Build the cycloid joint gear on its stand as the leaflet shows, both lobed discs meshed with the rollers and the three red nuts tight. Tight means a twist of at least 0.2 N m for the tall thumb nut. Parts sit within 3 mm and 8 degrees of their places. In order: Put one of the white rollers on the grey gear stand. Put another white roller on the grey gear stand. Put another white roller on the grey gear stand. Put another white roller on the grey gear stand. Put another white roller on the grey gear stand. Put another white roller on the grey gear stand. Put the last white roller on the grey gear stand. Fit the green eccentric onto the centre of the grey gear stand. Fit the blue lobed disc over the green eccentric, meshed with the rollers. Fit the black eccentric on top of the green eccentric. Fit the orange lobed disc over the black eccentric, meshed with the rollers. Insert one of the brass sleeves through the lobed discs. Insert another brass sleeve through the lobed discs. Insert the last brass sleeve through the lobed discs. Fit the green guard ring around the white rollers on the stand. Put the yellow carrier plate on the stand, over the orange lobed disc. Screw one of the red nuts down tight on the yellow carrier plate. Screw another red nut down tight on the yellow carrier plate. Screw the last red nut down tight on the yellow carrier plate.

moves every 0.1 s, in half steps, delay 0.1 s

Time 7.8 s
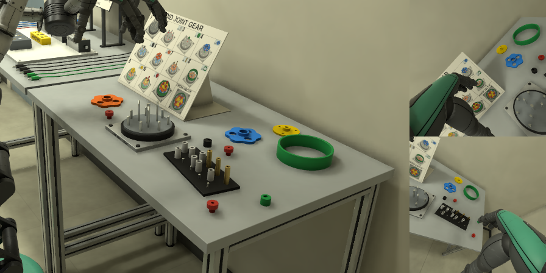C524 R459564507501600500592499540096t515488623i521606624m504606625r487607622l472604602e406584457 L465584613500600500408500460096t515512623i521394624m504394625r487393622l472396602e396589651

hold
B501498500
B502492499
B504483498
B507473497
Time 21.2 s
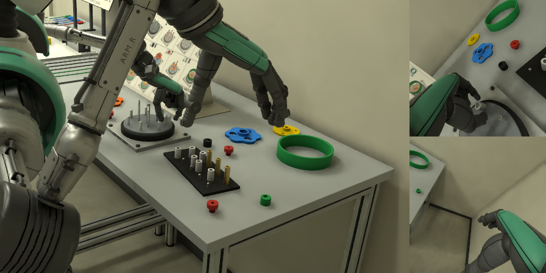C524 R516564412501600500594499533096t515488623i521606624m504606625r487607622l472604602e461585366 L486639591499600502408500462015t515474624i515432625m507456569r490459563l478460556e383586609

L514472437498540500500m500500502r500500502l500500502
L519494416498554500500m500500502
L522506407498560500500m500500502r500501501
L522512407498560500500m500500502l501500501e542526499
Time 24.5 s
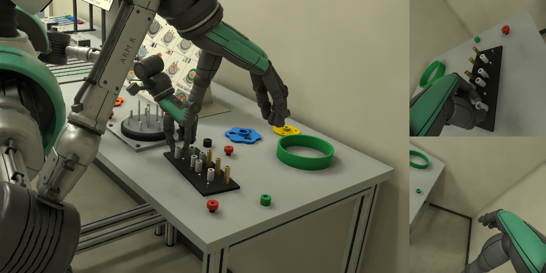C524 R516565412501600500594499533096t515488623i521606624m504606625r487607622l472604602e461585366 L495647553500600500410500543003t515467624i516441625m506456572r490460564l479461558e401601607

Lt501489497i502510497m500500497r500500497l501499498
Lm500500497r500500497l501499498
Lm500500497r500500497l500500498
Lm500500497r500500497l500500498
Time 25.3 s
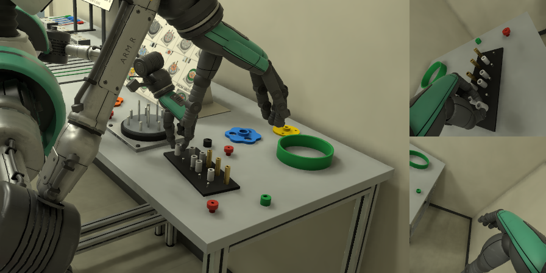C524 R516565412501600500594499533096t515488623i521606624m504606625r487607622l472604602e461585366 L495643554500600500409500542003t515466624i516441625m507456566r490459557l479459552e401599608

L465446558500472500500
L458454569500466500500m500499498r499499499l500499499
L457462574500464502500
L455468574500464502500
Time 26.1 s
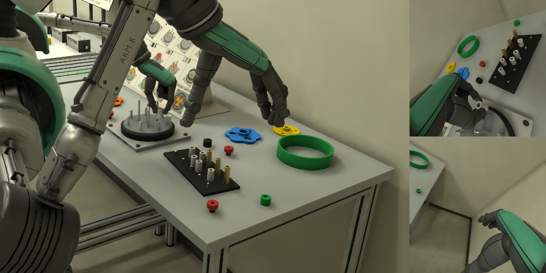C524 R516564412501600500594499533096t515488623i521606624m504606625r487607622l472604602e461585366 L480630578500600500400500502004t515466624i516441625m507455563r490457555l478458551e376579608

L497514507
hold
hold
L500500500
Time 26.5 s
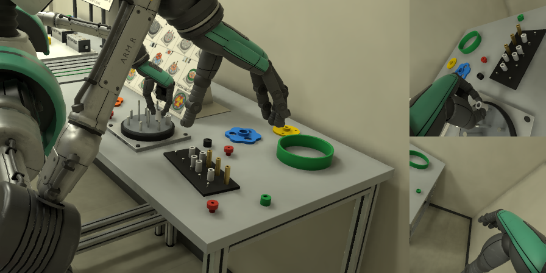C524 R516564412501600500594499533096t515488623i521606624m504606625r487607622l472604602e461585366 L480632579499600500400499501004t515466624i516441625m507455563r490457555l478458551e376579608

hold
L500502500
L500506502504500497500
L503510504503500495500
L503512506
L503512504t502490497
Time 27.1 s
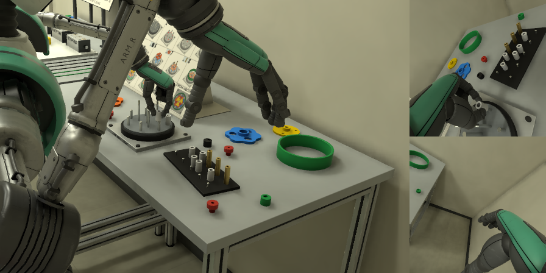C524 R516564412501600500594499533096t515488623i521606624m504606625r487607622l472604602e461585366 L480634580501600502400501501004t515466624i516441625m507455563r490457555l478458551e375579608

L500510500
L500506498
hold
L500500500
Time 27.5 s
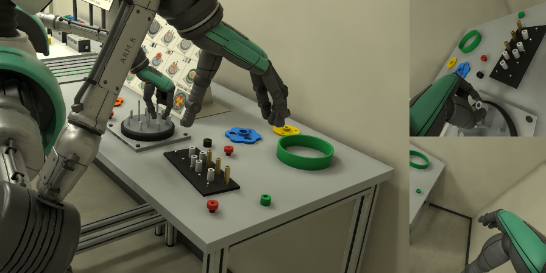C524 R516564412501600500594499533096t515488623i521606624m504606625r487607622l472604602e461585366 L480635580501600502400501501004t516466624i516441625m507455563r490457555l478458551e376579608

L500500500
hold
L500504500
L500512500
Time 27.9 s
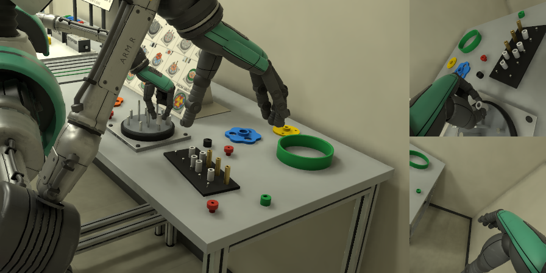C524 R516564412501600500594499533096t515488623i521606624m504606625r487607622l472604602e461585366 L480636580501600502400501501004t516466624i516441625m507455563r490457555l478458551e376579608

L500518500
L498520500
L498518500
L500516500
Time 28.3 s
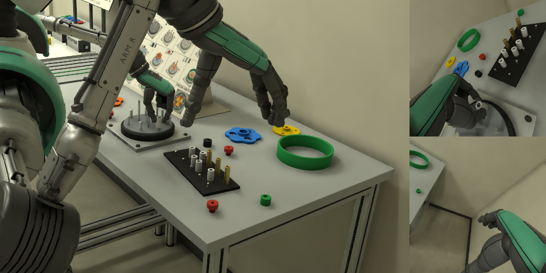C524 R516564412501600500594499533096t515488623i521606624m504606625r487607622l472604602e461585366 L480639580501600502400501501004t516466624i516441625m507455563r490457555l478458551e376580608

L500510500
hold
hold
Lt501495499i500505499
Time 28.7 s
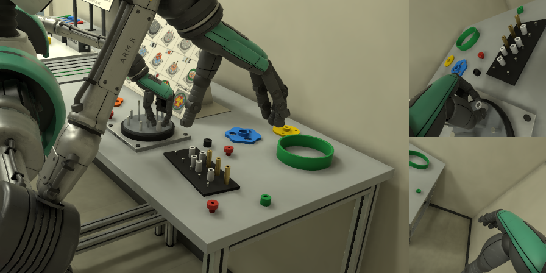C524 R516564412501600500594499533096t515488623i521606624m504606625r487607622l472604602e461585366 L480641580502600502400502501004t516466624i516441625m507455563r490457555l478458551e376580608

Lt500501500i500501500
Li500499500
Lt500502500i500498500
Lt500502500i500498500
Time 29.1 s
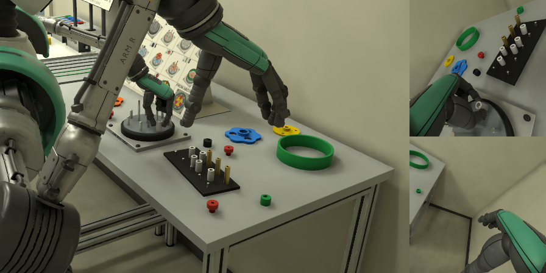C524 R516565412501600500594499533096t515488623i521606624m504606625r487607622l472604602e461585366 L480641580501600502400501501007t515469624i516438626m507455563r490457555l478458551e376580608

Lt500503500i500497500
Lt500505500i500494500m500502503r500502504l500502503
Li499495500m500502505l500501503
Lm500501508r500502507l501502506
Lr500500504l501500503
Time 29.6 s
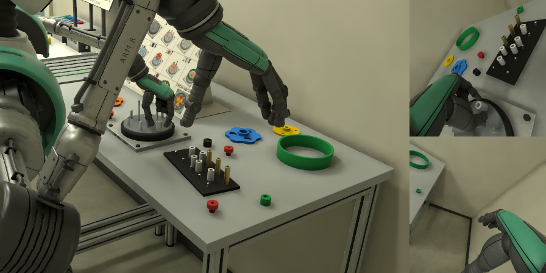C524 R516564412501600500594499533096t515488623i521606624m504606625r487607622l472604602e461585366 L480641580501600502400501501014t515473624i515433626m507457568r490459560l478460554e376580608

L505486495500498500500m500500504r500500504l500500503
L514462486m500500502r500500502l500500502
L531456467500496500500m500500502r500500502
L554476445500494500500m500500502r500500502
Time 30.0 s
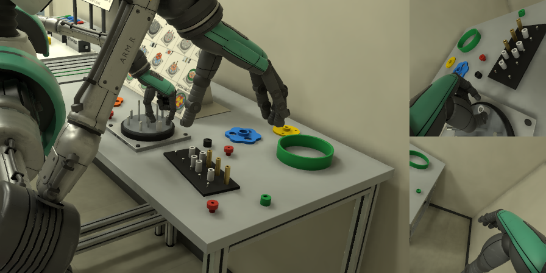C524 R516564412501600500594499533096t515488623i521606624m504606625r487607622l472604602e461584366 L483635577501600502400501500014t515474624i515432626m507457572r490459564l478460558e379583609

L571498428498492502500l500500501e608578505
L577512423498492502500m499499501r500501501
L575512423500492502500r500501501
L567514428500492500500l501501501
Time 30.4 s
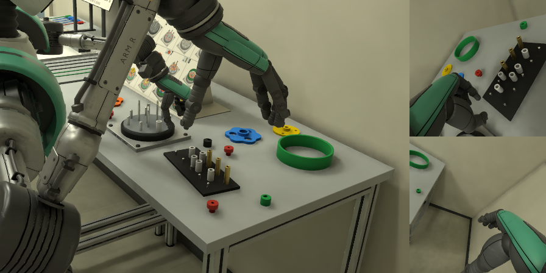C524 R517565412501600500594499533096t515488623i521606624m504606625r487607622l472604602e461585366 L498637562499600501400500494014t515474624i515432626m506457574r490460566l478460559e403598608

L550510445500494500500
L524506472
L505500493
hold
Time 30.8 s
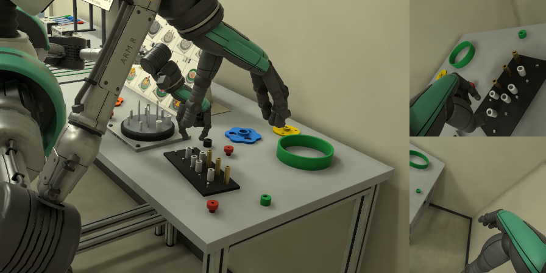C524 R516565412501600500594499533096t515488623i521606624m504606625r487607622l472604602e461585366 L504638555499600501400499491014t515474624i515432626m506456574r490460566l479461560e413603604

hold
hold
L485500494
L470500489498502498500
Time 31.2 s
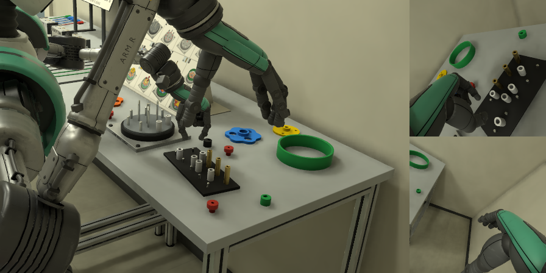C524 R516565412501600500594499533096t515488623i521606624m504606625r487607622l472604602e461585366 L503638555499600501400499491015t515474624i515432626m506456574r490460566l479461560e412603604

L459500484500504498500
L461500484500504500500
L474500490
hold
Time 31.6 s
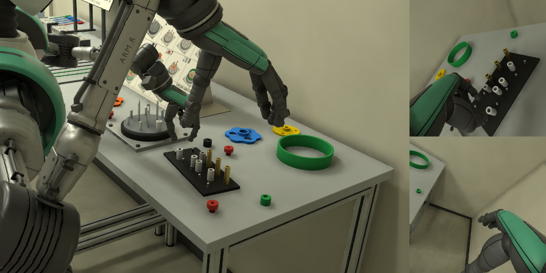C524 R516564412501600500594499533096t515488623i521606624m504606625r487607622l472604602e461585366 L496638552500600500400500494015t515474624i515432626m506456574r490460566l479461560e408602606

hold
hold
L500522500
L500544500
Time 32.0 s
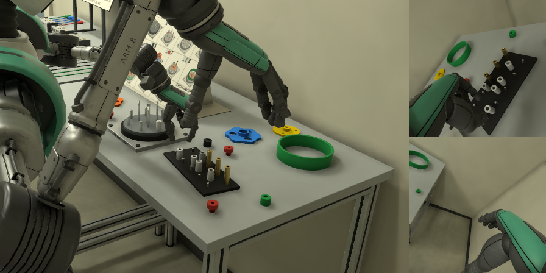C524 R516564412501600500594499533096t515488623i521606624m504606625r487607622l472604602e461585366 L496639552500600500400500494015t515474624i515432626m506456574r490460566l479461560e408603606

L500550500
L502536500
L500520500
hold
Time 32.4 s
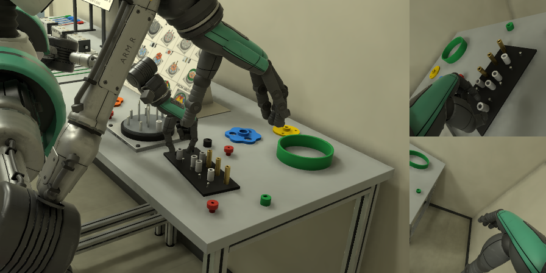C524 R516565412501600500594499533096t515488623i521606624m504606625r487607622l472604602e461585366 L497647552500600500400500494015t515474624i515432626m506456574r490460566l479461560e406605605

hold
hold
Lt500496500i500506500
hold
Lt499496500i500507499
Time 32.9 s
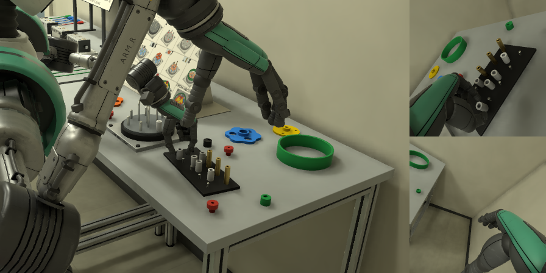C524 R516564412501600500594499533096t515488623i521606624m504606625r487607622l472604602e461585366 L496647552500600500400500494010t515471624i515436626m506456574r490460566l479461560e406605605

Lt500496500i501507499
Li501506500
Lt500499500i500502500
L500500500t500497499i500503499r500500499
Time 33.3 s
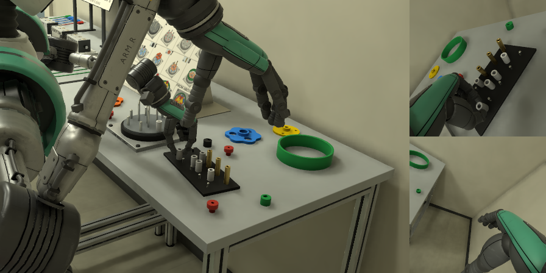C524 R516564412501600500594499533096t515488623i521606624m504606625r487607622l472604602e461585366 L496647552500600500400500494006t515469625i516441626m506456574r490460566l479461560e406605605

Lt501492498i501507497m500500497r500500497l500500498
Lt501489496i502510496
Lt501489497m501500497r500500497l501500497
Lt501488497i501510497m501500497r500500497
Lt501489497m500500497r500500497l501499497
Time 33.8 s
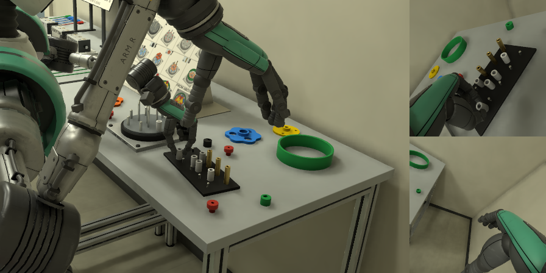C524 R516564412501600500594499533096t515488623i521606624m504606625r487607622l472604602e461585366 L496647552500600500400500494004t515468624i516442625m506456571r490460563l479461557e406605605

Lm500500497r500500497
Lm500500497r500500497l500500498
L500488502m500500497r500499497l500500498
L498466502
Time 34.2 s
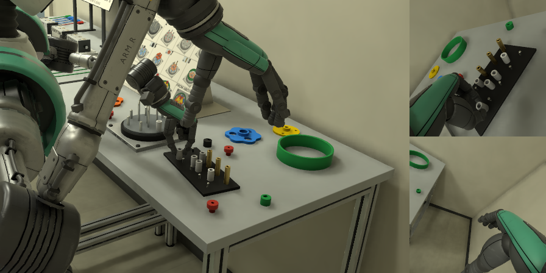C524 R516564412501600500594499533096t515488623i521606624m504606625r487607622l472604602e461585366 L496647552500600500400500494004t515467624i516442625m507456567r490460559l479460554e406605605

L493446521i502511496m500500497r500499498l500499498
L482438552
L475438581500498500500
L469442596m500499498r499499499l500499499
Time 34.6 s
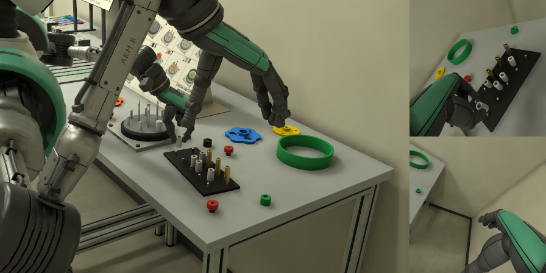C524 R516565411501600500594499533096t515488623i521606624m504606625r487607622l472604602e461585366 L494637559500600500400500493004t515468624i516442625m507456564r490459557l479459552e399597608

L468446600
L468448602
L468450602500498500500r500498499
L468452602
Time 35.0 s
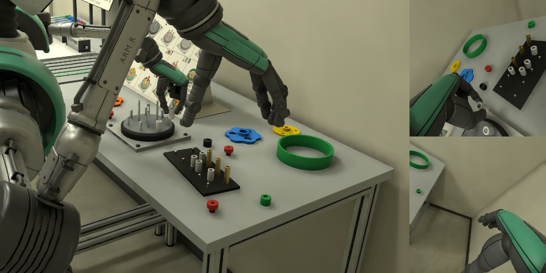C524 R516564412501600500594499533096t515488623i521606624m504606625r487607622l472604602e461585366 L488626579500600500400500493004t515468624i516442625m507455562r490458556l478459551e383584609

L467472598
L470506592500498502500
L477536571
L488550540
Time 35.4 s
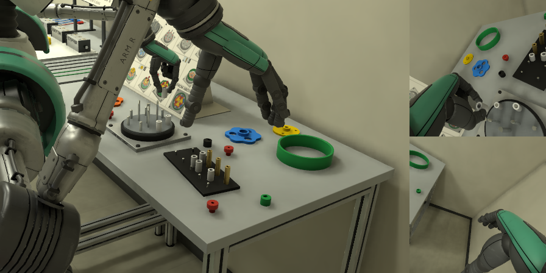C524 R516564412501600500594499533096t515488623i521606624m504606625r487607622l472604602e461585366 L481623598500600500400500491004t515468624i516442625m507455562r490457556l478458551e373576607

L494546515
L498536502
L500520500
L500508498
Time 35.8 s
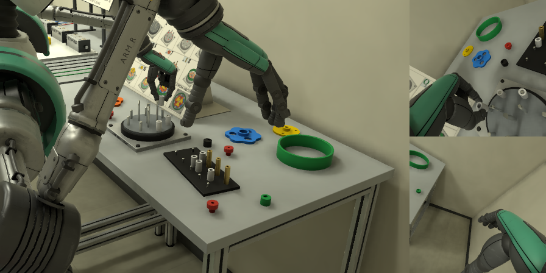C524 R516565412501600500594499533096t515488623i521606624m504606625r487607622l472604602e461585366 L480631602499600500400499491004t515468624i516442625m507455562r490457556l478458551e372576607

hold
L500500500
hold
L502502500502500498500
L502504502503500495500
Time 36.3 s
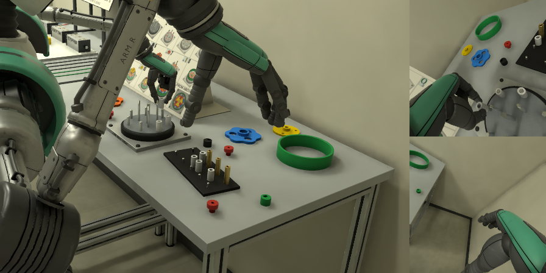C524 R516564412501600500594499533096t515488623i521606624m504606625r487607622l472604602e461585366 L480632602500600501400500491004t515468624i516442625m507455562r490457556l478458551e372576607

L503508504503500495500
L503510506
L505512503502500500500
L502512502
